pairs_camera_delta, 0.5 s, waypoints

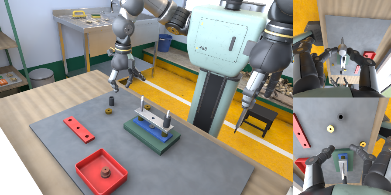R -99 -45 776, -9 84 54, 68 -35 65, 39, tips 0 -29 145, 23 103 129, 0 27 147, -23 102 129. L 254 4 471, -9 84 54, -69 34 -65, 20, tips 0 21 145, 23 -78 145, 0 -17 146, -23 -78 145. Base. Camera 532, 8 -84 -54

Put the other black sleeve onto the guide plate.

R: position x=-55 y=+18 z=+70 rotation rx=+0.0 ry=+0.0 rz=-0.3 grip=+1 thumb thumb_x=+0 thumb_y=+0 thumb_z=+0 index index_x=+0 index_y=+0 index_z=+0 middle middle_x=+0 middle_y=+0 middle_z=+0 ring ring_x=+0 ring_y=+0 ring_z=+0 | L: position x=+0 y=-1 z=+0 rotation rx=+0.0 ry=+0.0 rz=-0.1 grip=-15 thumb thumb_x=+0 thumb_y=-13 thumb_z=-5 index index_x=+0 index_y=-1 index_z=+0 middle middle_x=+0 middle_y=+20 middle_z=-9 ring ring_x=+0 ring_y=-1 ring_z=+0 | base forward=+0 left=+0 turn_left=+0.0
